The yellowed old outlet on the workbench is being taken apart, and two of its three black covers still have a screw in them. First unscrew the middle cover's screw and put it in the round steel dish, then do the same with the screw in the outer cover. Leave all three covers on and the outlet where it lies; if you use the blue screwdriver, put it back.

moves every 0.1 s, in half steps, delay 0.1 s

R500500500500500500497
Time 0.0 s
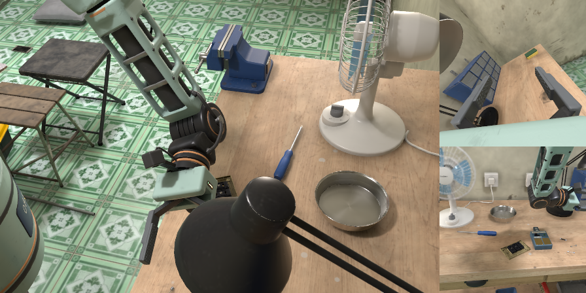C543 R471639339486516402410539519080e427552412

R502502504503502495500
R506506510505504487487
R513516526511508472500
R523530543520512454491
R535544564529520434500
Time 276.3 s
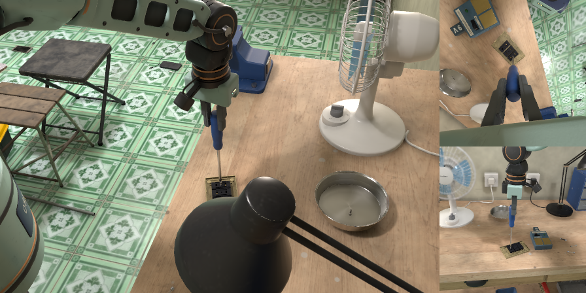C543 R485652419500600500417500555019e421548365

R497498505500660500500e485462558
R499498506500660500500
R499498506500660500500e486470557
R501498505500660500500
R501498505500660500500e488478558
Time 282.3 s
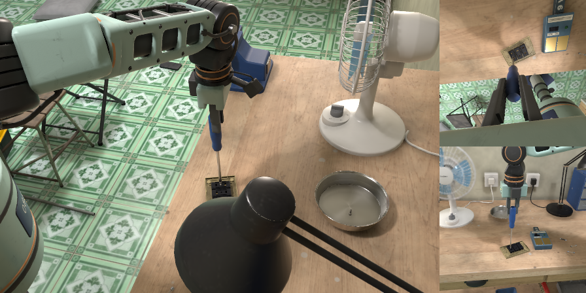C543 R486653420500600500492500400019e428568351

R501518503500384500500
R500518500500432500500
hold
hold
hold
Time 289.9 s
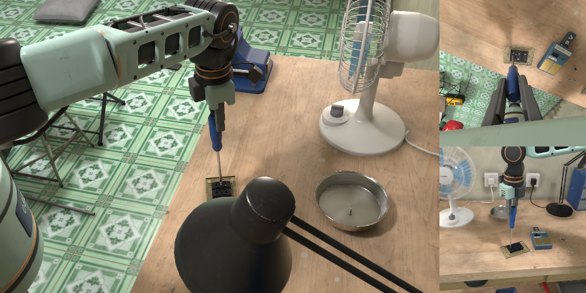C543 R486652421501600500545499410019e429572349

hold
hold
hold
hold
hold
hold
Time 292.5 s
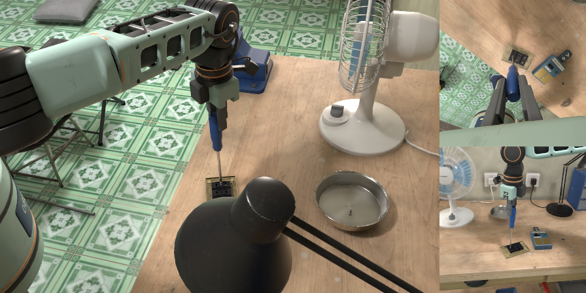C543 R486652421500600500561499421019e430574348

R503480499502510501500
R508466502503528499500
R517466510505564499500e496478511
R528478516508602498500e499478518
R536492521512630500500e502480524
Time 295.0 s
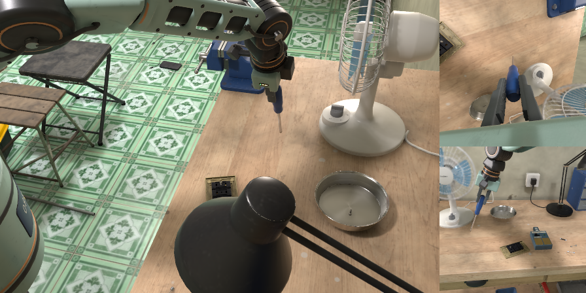C543 R518652446514593533549464579019e434560382

R544504532535638548500
R546504533535638548500e514518547
R547506531536634550500
R543514529534628549500
R539526525533616547500
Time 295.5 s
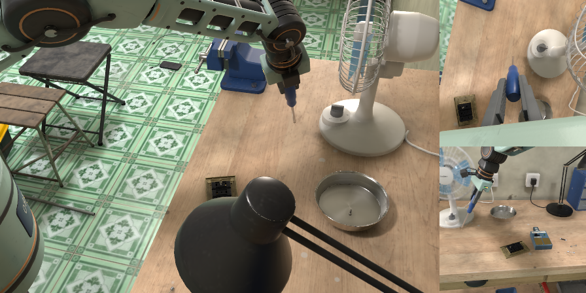C543 R526653452517590539598479506019e436563390

R528544519525584533500
R516556509514550520500
R501558494507522508500
R490548481
R482544464
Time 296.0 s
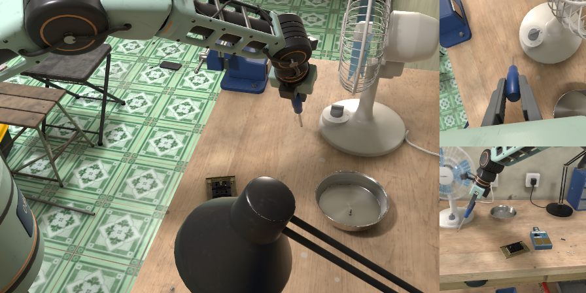C543 R530662455519588543591500460019e439570396

R473548447
R470560439
R470568439
R472572445
R474576446e508526458
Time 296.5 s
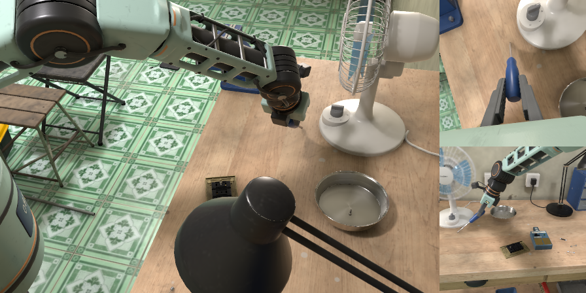C543 R526672445520588544591500459019e439570388

R477580452e510534462
R480582459
R482584464
R486582471
R489572480
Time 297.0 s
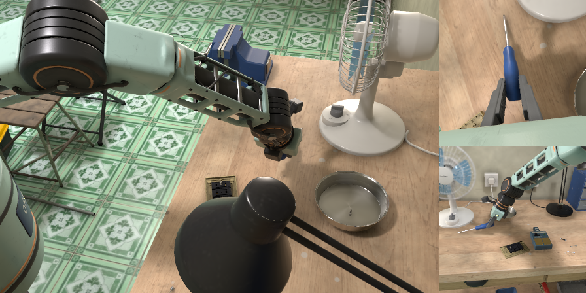C543 R522688436519588544591500459019e441576380

R493556484
R496536491
R496524495497500501510
R498512499497500501509
R498504499
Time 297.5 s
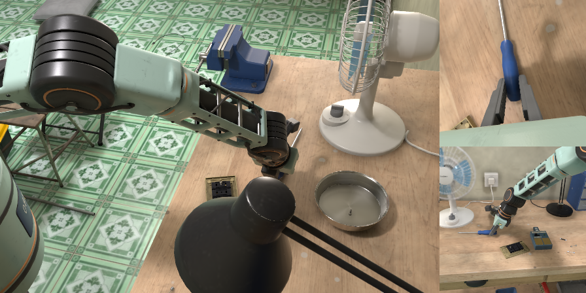C543 R521697434519588544591500459019e443583378

hold
hold
R500496500500500500500
hold
hold
hold
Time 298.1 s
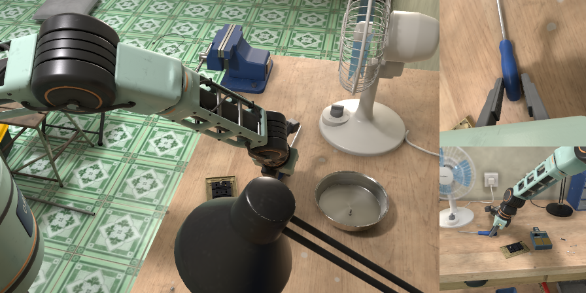C543 R521698434519588543591500459028e443583379

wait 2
R498494499500500500505
R498490499
R498478499
R500468500
R498456499
R490452497497500501496
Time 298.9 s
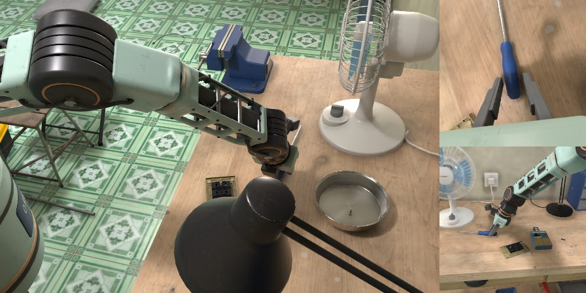C543 R521695434519588543591500459033e443581379

R463452488487500506500
R432458477475500511489e469414538
R398470464465500517500e461400560
R378480455457500519494e455398578
R364488447452500523500
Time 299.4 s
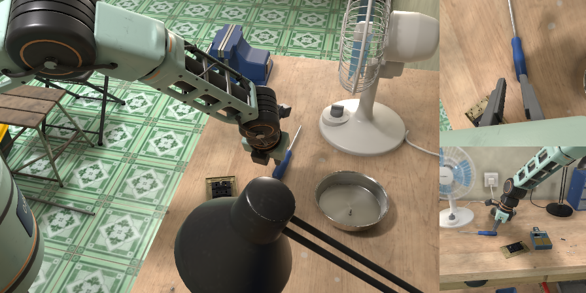C543 R513687431515593534591500459022e438568384

R364490447450500522500
R381492454456500521500
R408494463466500515500
R444496477478500510500
R471498486489500507497
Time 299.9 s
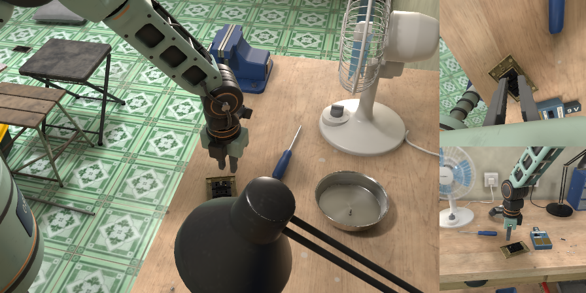C543 R489685422503600505591500459016e429552401

hold
R496500500499500502500
hold
hold
hold
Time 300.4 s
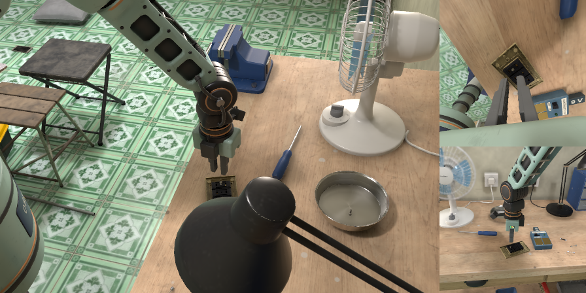C543 R485685420500600500591500459013e428551404

hold
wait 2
R500516500
R502532501
R502548501
R503550502
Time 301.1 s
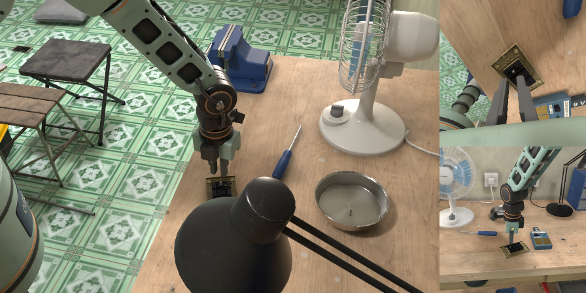C543 R485689420500600500591500459013e429554404

R500542500
R501532498e514524499
R501522498e511516497
R500516500e506512497
R500508500e505508499
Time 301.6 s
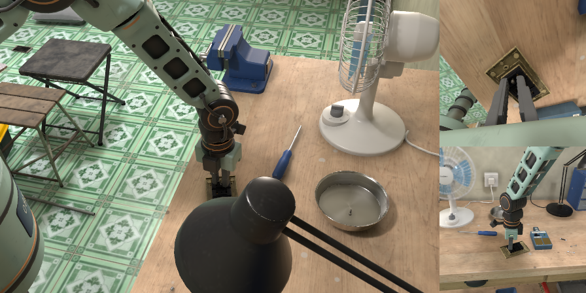C543 R485695420500600500591500459013e432558405

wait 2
R497500501
R497498501500500500494
R497498501500500500494
R498498499500500500487
R500498500
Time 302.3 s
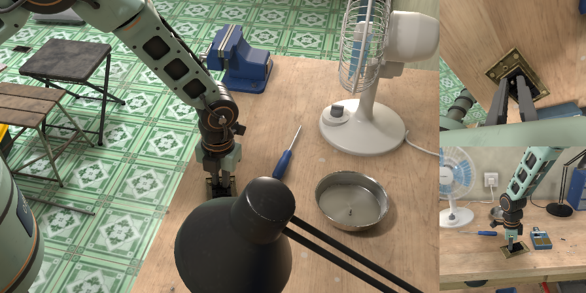C543 R485696420500600500591500459008e432558405

hold
hold
hold
hold
hold
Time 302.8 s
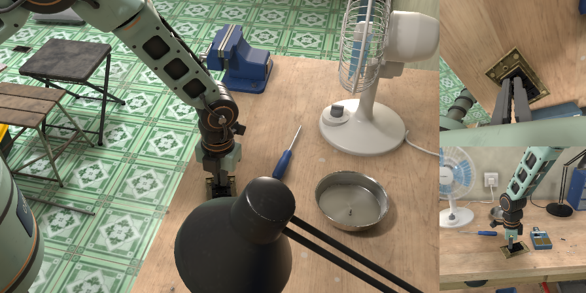C543 R485695420500600500591500459004e432558405

hold
R500494500
R500490500
R500484500
R498480499
R498476499
R498476499
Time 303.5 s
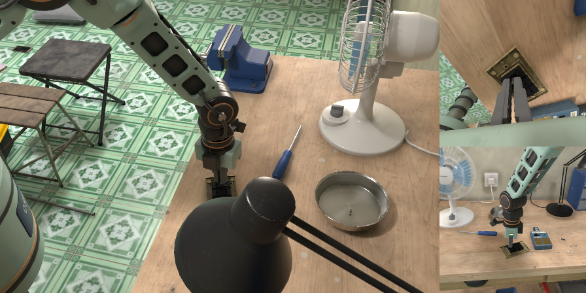C543 R485693420500600500591500459004e432557405

R500482500
hold
hold
hold
hold
R514480496
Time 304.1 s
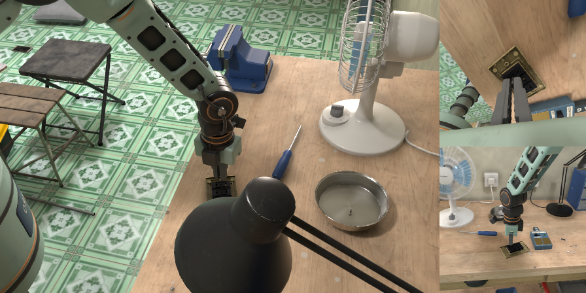C543 R485690420500600500591500459004e430555404

R533462491
R570446483500500496500
R601444477501500491500
R630460471501500482500e520528477
R648478467501500475500e531546479
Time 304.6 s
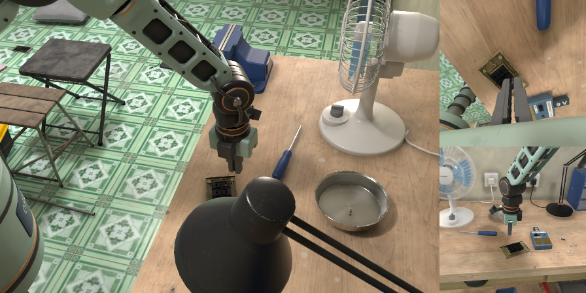C543 R497683418503600500591498459004e430555403

R657490464501500470500e538560478
R662496464500500468500e540570482
R663498465500500468500
R663500465500500468500
R662502464500500468500
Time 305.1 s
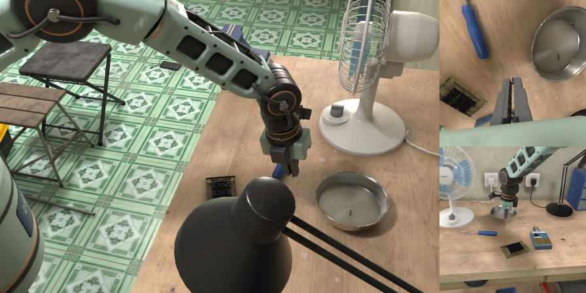C543 R531681411523597501589479459004e439570398

R653504466502500469500
R623514471502500473500
R585522480502500480500
R547520490
hold
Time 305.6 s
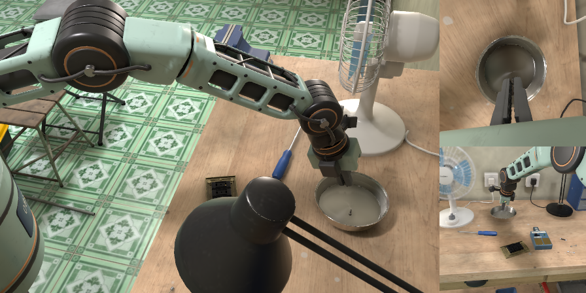C543 R553683406537593502585467459004e445586396

R507504500499500497500
hold
hold
hold
hold
R499516502
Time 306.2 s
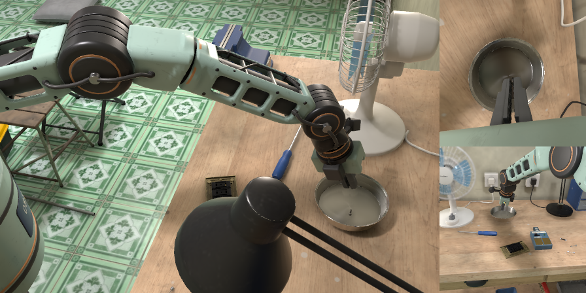C543 R555684406539592502584465459004e446589396

R497534501
R496550502
R497552501
R497542501
R498528499500500500510
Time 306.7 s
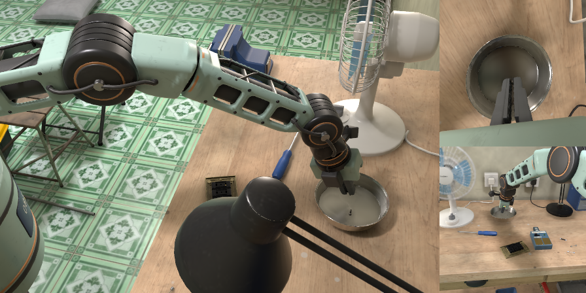C543 R554690406539592502584465459004e447593397

R500510500
hold
R500496500
hold
hold
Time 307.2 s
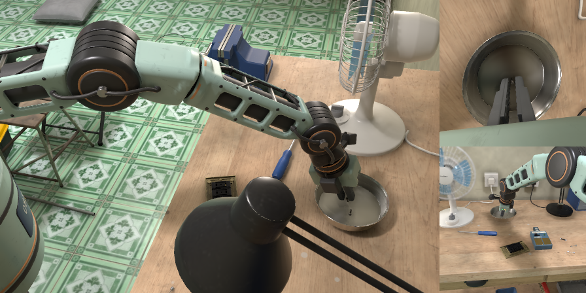C543 R554694406539592502584465459016e447595397

hold
hold
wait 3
R494480499
R488458500500500500514
R475422499
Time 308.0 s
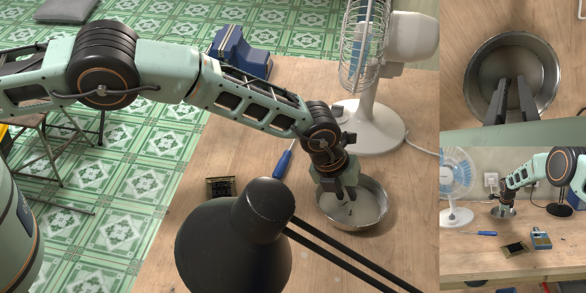C543 R554693406539592502584465459016e447595397

R457396498500500500540e468382488
R435384497500500500540
R415386495500500500540
R417406496500500500527
R432430498
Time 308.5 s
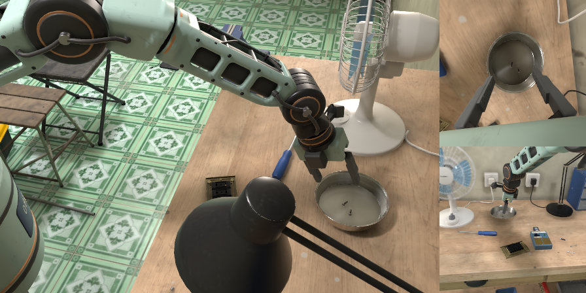C543 R542671406540592502584464459079e438567395

R457460498
hold
hold
hold
hold
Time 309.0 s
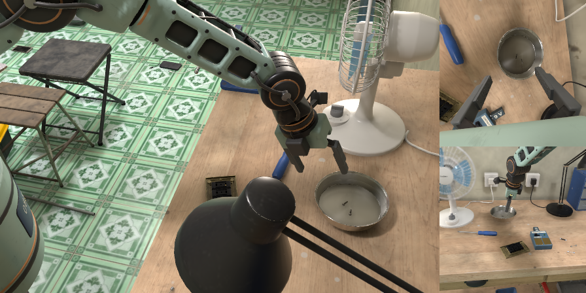C543 R537666405539592502584465459080e434560395

hold
hold
hold
hold
hold
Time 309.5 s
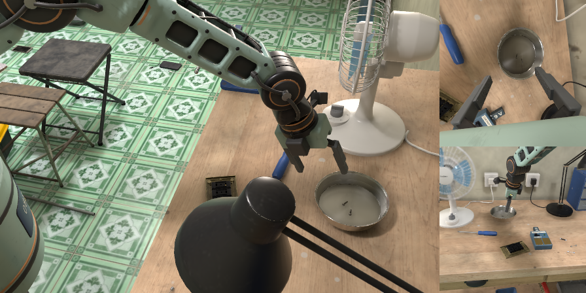C543 R537666405539592502584465459080e434560395

hold
hold
hold
hold
hold
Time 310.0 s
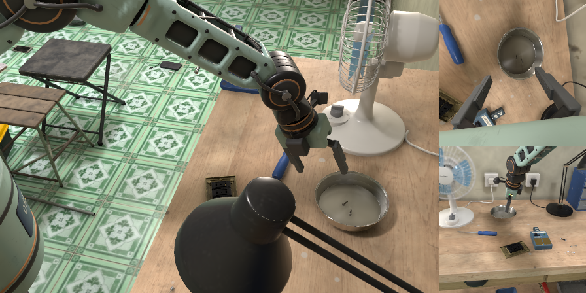C543 R537666405539592502584465459080e434560395

done
